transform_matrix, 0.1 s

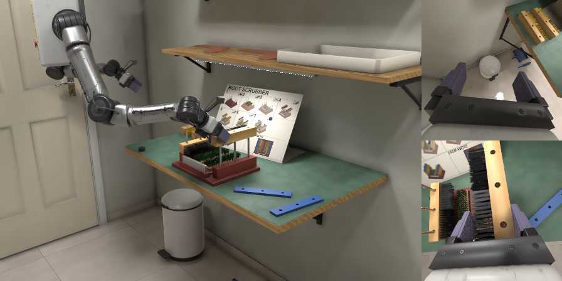R 477 -639 175, 72 20 -67, 26 -97 0, 69. L 397 287 205, 72 -26 -64, -35 -94 0, 92. Base. Camera -114 -1994 638, 36 88 -31, 92 -39 -3
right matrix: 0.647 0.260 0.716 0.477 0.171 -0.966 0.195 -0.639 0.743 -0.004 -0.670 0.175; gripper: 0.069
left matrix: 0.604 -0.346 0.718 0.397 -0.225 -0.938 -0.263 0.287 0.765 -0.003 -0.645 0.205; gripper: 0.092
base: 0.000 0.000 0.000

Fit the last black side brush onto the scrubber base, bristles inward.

right matrix: 0.645 0.260 0.718 0.476 0.172 -0.966 0.195 -0.640 0.744 -0.002 -0.668 0.159; gripper: 0.057
